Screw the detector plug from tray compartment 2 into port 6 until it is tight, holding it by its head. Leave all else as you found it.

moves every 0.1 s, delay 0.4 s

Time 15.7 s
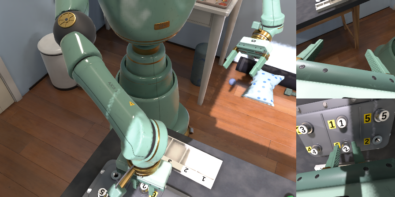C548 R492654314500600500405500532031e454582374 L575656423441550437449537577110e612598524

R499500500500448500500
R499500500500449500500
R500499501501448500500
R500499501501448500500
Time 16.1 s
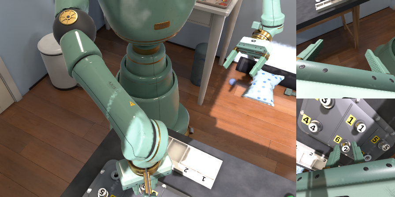C548 R492654314500600500410500457031e454581373 L575656423441550437449537577110e612598524

R500499500501448499500
R500500500500448499500
R499500500500448500500
R499500500501448500500
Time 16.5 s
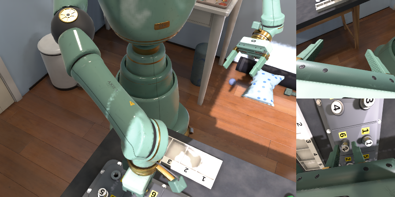C548 R492654315499600500465500406031e453579373 L575656423441550437449537577110e612598524

R500499500501448500500
R500499501500448500500
R500499501500448499500
R499499500501449500500
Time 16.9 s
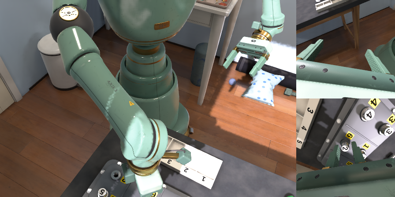C548 R492654315500600500540500408031e453578372 L575656423441550437449537577110e612598524

R500499500501452500500
R501500501500469500500
R499500500500489500500
hold
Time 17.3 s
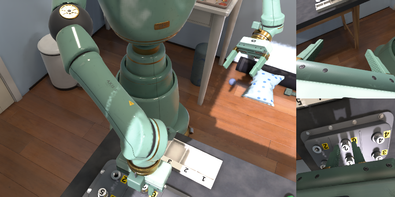C548 R492654315500600500592500462031e453577372 L575656423441550437449537577110e612598524

R500499501500500500469
hold
hold
hold
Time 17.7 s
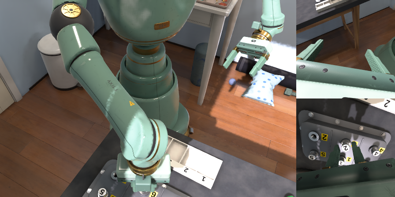C548 R492654314500600500600500498031e454577372 L575656423441550437449537577110e612598524

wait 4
R499499500
hold
hold
R499499500500522500500
R499499500500544500500
R499499500500553500500
R499499500499554500500
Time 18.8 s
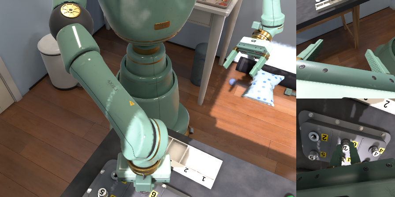C548 R492654315500600500600500498019e453577372 L575656423441550437449537577110e612598524

R499499500499554501500
R499500500500554501500
R499500500499554500500
R499500500499554500500
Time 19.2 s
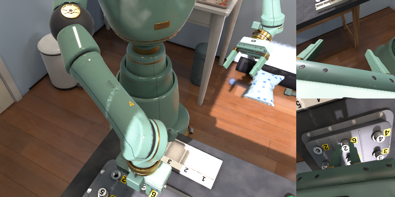C548 R492654315500600500581500441019e454577372 L575656423441550437449537577110e612598524

R500500500500554500500e501505502
R500500500500554501500
R500500499499554501500
R500500499499554500500
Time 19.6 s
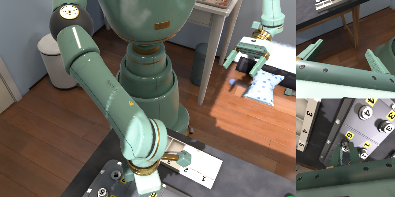C548 R492654315500600500514500401019e453578372 L575656423441550437449537577110e612598524

R500500499499554500500
R500500499499553501500
R499500499499553501500
R499500499499554500500
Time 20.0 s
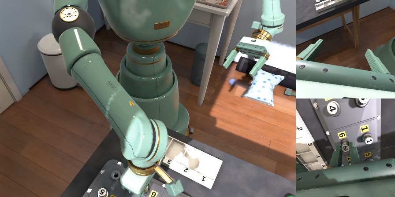C548 R492654315500600500439500421019e454579373 L575656423441550437449537577110e612598524

R499500499499554500500
R499500499499554501500
R499500499499554501500
R499500499499554501500
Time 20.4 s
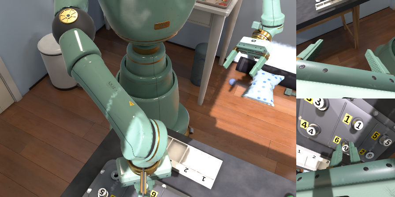C548 R492654315500600501401500488019e454580373 L575656423441550437449537577110e612598524

R499500499500554501500e502506503
R499500499500554501500
R499500499499554500500
R499500500499554500500
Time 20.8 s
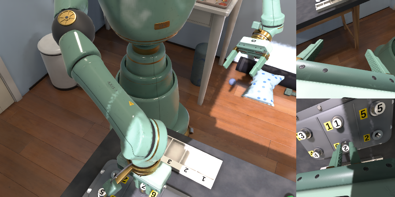C548 R492654315500600500422500563019e453581373 L575656423441550437449537577110e612598524

R499500500500553501500
R499500500500554501500
R499500500499554501500
R499500500499550500512
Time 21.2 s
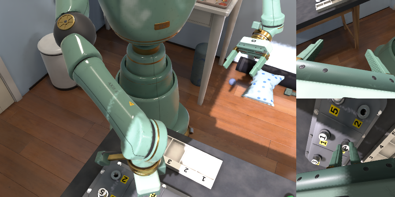C548 R492654315500600500490500600019e453583374 L575656423441550437449537577110e612598524

R499500500500532500500
R500500500500512500500
hold
hold
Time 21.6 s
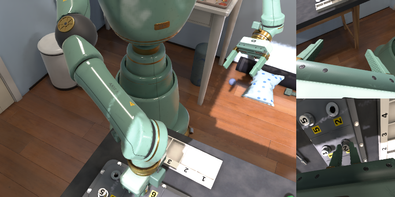C548 R492654315500600500564500577019e454584374 L575656423441550437449537577110e612598524

hold
hold
hold
R501499501
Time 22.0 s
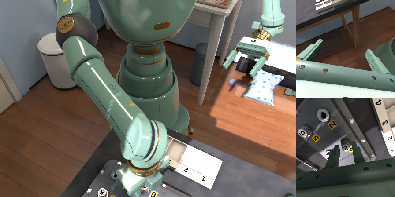C548 R492654315500600500578500563031e454585375 L575656423441550437449537577110e612598523

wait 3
R500500500500478500500
R500500500500456500500
R500499500500446500500
R499499500500446500500
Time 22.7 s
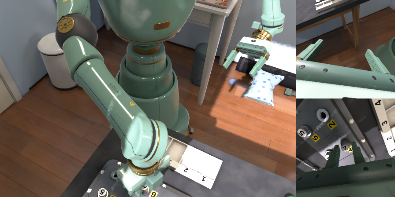C548 R492654315500600500577500563031e454585375 L575656423441550437449537577110e612598524

R500499500501446500500
R500499501501446500500
R500499500500446500500
R499499500500446499500
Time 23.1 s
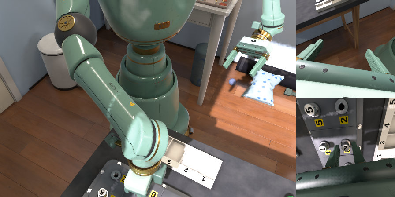C548 R492654315500600500527500596031e454584374 L575656423441550437449537577110e612598524

R500499500501447499500
R500500500501446500500
R500500500500446500500
R500499500500446500500
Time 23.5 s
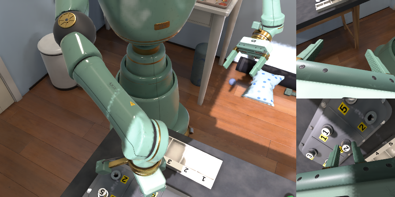C548 R492654315500600500450500586031e454582374 L575656423441550437449537577110e612598524

R499499500500447499500
R500499500500447499500
R500499500500447500500
R500499501501446500500
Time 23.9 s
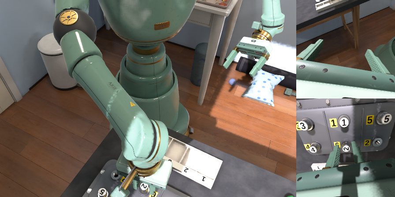C548 R492654315500600500403500524031e454581373 L575656423441550437449537577110e612598524

R499500501501446500500
R499500500500446500500
R499500500500446499500
R500499500501446499500
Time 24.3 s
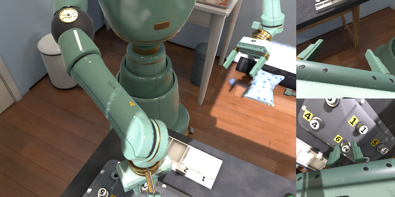C548 R492654315500600500414500448031e453580373 L575656423441550437449537577110e612598524

R500499500501446500500
R500499500500447500500
R500499500500447500500
R499499500500446500500
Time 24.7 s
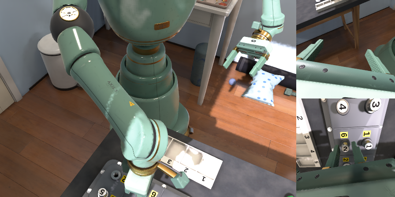C548 R492654315500600500478500403031e453578372 L575656423441550437449537577110e612598524

R500500501501446500500
R500500501501446500500
R500499500501447499500
R499499500501450499500
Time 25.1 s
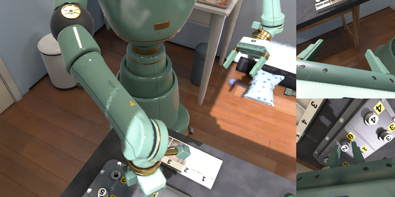C548 R492654314500600500554500416031e454577372 L575656423441550437449537577110e612598524

R499499500500468500500
hold
hold
R500500501500500500469
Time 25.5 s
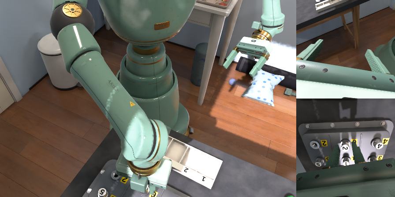C548 R492654314500600500598500479031e454577372 L575656423441550437449537577110e612598524

hold
hold
hold
hold
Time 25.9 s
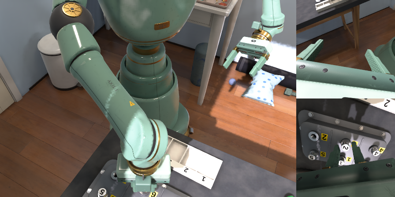C548 R492654314500600500600500498031e454576372 L575656423441550437449537577110e612598524

hold
R500500500500522500500
R500500500500544500500
R500500500500553500500
R500500500500554500500
R500500500499554500500
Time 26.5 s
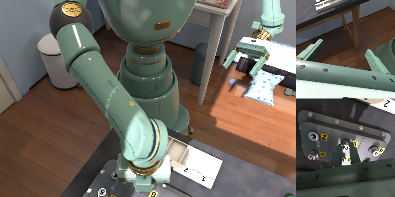C548 R492654315500600500600500495019e454576372 L575656423441550437449537577110e612598524

R500500500499554501500
R501500500500554501500
R501500500499554500500e500506502
R501500500499554500500
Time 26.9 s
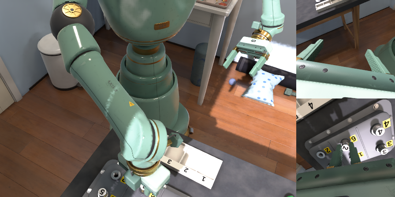C548 R492654315500600500574500433019e454577372 L575656423441550437449537577110e612598524

R501500499499554500500
R501500499499554500500
R501500499499554500500
R501500499499553500500
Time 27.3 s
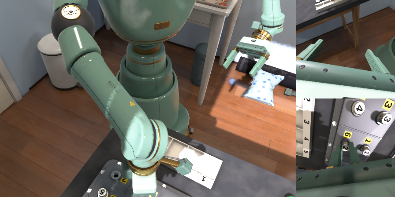C548 R492654315499600500494500400019e454578372 L575656423441550437449537577110e612598524

R501500499498553500500
R501500499498554501500
R501500499499554501500
R500500499499554500500
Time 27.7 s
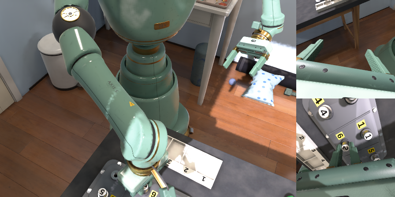C548 R492654315500600501424501435019e454579373 L575656423441550437449537577110e612598524

R500500498499553500500
R500500498499554500500
R500500499499554500500
R500500499499554501500
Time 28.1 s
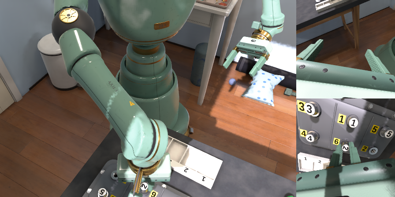C548 R492654315500600500400500509019e454580373 L575656423441550437449537577110e612598524

R500500499499554501500
R500500499499554500500
R500500499499554500500
R499500499500553500500
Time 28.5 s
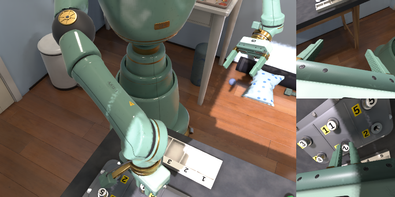C548 R492654315500600500437500577019e453581373 L575656423441550437449537577110e612598524

R499500500499554500500
R499500500499554500500
R500500500500550500512e502506502
R500500500500532500500
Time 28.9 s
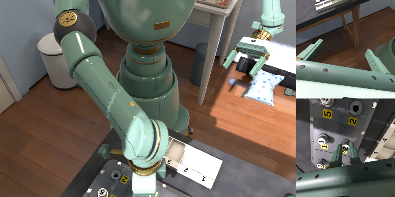C548 R492655315500600500511500599019e454582374 L575656423441550437449537577110e612598524

hold
hold
R499499501500500500500
hold
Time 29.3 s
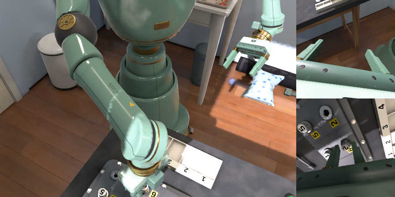C548 R492655315500600500575500566031e454583374 L575656423441550437449537577110e612598524

R500500500
hold
hold
R500499500500478500500
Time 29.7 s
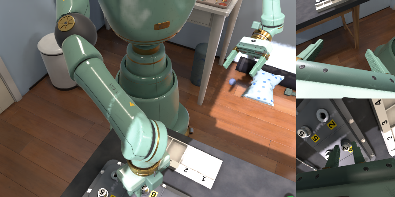C548 R492655315500600500578500562031e454584374 L575656423441550437449537577110e612598524

R500499500500455500500
R499499501500446500500
R499500501500446500500
R500500500501446500500
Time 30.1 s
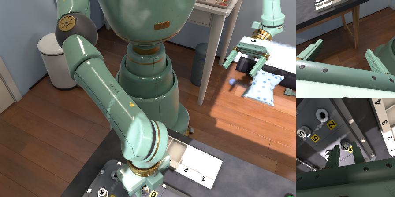C548 R492655315500600500576500565031e454584374 L575656423441550437449537577110e612598524

R500499500501446500500
R500499500500446499500
R500499500500447499500
R499499500500447500500
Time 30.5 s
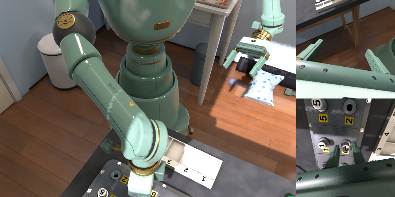C548 R492655315500600500508500600031e453583374 L575656423441550437449537577110e612598524

R500499500500446500500
R500500500501446500500
R500500500501446500500
R500500500500446500500
